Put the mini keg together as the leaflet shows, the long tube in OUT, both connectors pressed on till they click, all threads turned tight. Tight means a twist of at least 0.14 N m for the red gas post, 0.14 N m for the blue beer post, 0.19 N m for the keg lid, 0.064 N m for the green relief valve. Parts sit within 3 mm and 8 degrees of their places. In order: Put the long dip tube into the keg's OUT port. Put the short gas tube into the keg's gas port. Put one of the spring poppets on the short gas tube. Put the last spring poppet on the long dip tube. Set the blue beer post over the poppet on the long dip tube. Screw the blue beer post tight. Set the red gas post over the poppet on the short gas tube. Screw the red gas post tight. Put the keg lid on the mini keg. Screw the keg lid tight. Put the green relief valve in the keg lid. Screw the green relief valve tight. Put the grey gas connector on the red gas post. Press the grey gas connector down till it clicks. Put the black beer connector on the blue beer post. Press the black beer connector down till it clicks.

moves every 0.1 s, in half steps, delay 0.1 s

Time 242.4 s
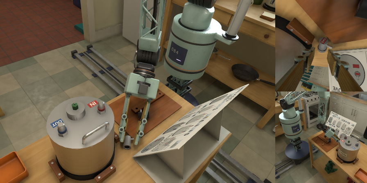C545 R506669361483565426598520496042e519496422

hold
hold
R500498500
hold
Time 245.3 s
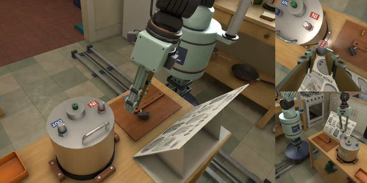C545 R505616362471596495541517590030e561452445

R446452490528474553500
R428468486528474555500
R422492484526476549500
R436520484525480539500
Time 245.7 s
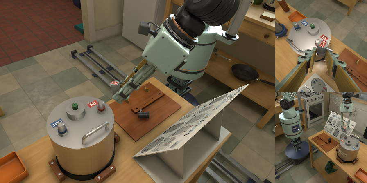C545 R492607360441581504518508598030e566457436

R460534489517488529500
R484532493507494516500
R498520500
hold
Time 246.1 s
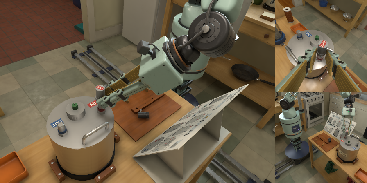C545 R485612358429570507510500600030e566465428

hold
hold
hold
R500508500502500498500
